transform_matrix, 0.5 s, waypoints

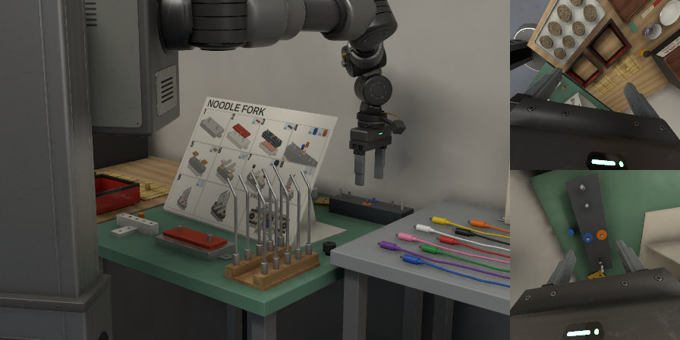R 590 -507 98, 0 1 -100, -86 51 1, 72. L 610 290 361, 0 0 -100, 100 0 0, 110. Base. Camera -1169 -529 549, 96 16 -24, 16 -99 0
right matrix: -0.514 -0.858 -0.003 0.590 -0.858 0.514 0.005 -0.507 -0.003 0.005 -1.000 0.098; gripper: 0.072
left matrix: 0.002 1.000 0.003 0.610 1.000 -0.002 0.001 0.290 0.001 0.003 -1.000 0.361; gripper: 0.110
base: 0.000 0.000 0.000

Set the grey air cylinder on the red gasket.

right matrix: -0.521 -0.854 0.000 0.585 -0.853 0.521 0.006 -0.512 -0.005 0.003 -1.000 0.082
left matrix: 0.002 1.000 0.003 0.610 1.000 -0.002 0.001 0.290 0.002 0.003 -1.000 0.360
